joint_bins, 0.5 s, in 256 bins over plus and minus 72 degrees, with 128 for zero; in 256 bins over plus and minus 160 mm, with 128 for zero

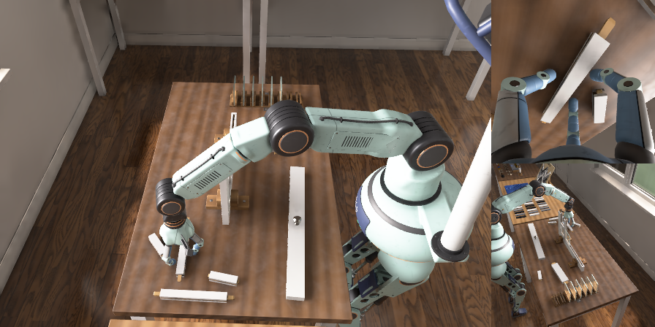R joints -12 63 59 -1 52 12, 630 143 18, 1 1 -100, 100 2 1, 60, tips 0 -38 146, 33 19 146, -32 19 146. Torso joints 303. Base. Camera 414 805 1097, 2 -69 -72, -100 -3 0

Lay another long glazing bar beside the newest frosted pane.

128 128 128 128 128 128 58 128 143 128 118 123 130 137 123 129 128 128 128 128
